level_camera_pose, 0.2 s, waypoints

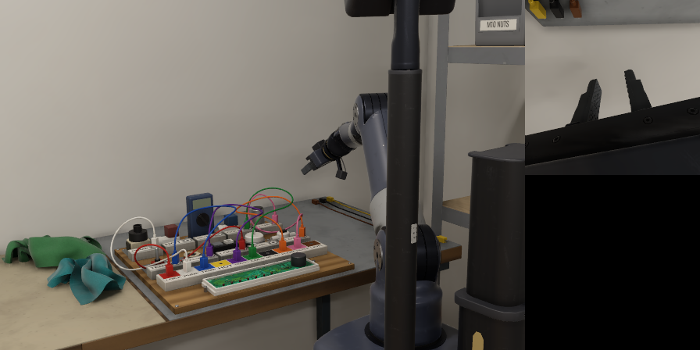R 139 411 1916, -45 55 70, -74 20 -64, 34. Base. Camera 547, -1 22 98, 100 3 0
R535603729455555570426520436034 B500500500

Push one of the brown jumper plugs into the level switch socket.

R539611739458556571417508444034
